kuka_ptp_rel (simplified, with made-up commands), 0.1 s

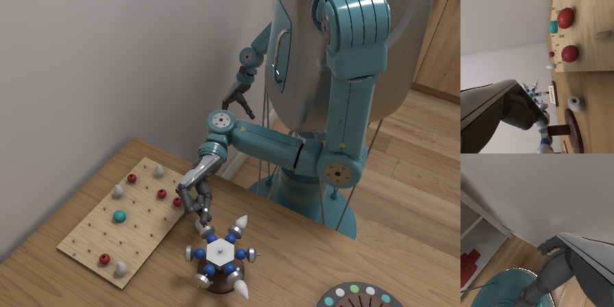R joints -19 26 -16 72 82 -28 3, 194 -227 563, -16 77 -61, 78 -28 -56, 96, tips 15 -12 123, 21 106 124, 4 106 125. L joints -3 12 -27 107 -75 -98 33, 340 357 836, -20 86 -47, -86 -39 -34, 0, tips 8 -50 120, 21 -28 114, 7 -44 70. Torso joints 317. Base. Camera 334 858 1598, -7 -67 -74, -99 10 0

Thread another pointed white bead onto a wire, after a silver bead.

R: PTP_REL {A1 -0.21, A2 0.00, A3 0.12, A4 0.10, A5 0.28, A6 0.05, A7 -0.37}
L: PTP_REL {A1 -0.25, A2 0.00, A3 -0.14, A4 0.31, A5 -0.23, A6 -0.15, A7 0.04}
L: SET_thumb({thumb_x -4.3, thumb_y 19.8, thumb_z 16.2})
L: SET_index({index_x -5.7, index_y -21.6, index_z 19.0})
L: SET_middle({middle_x 0.0, middle_y 0.0, middle_z -1.5})
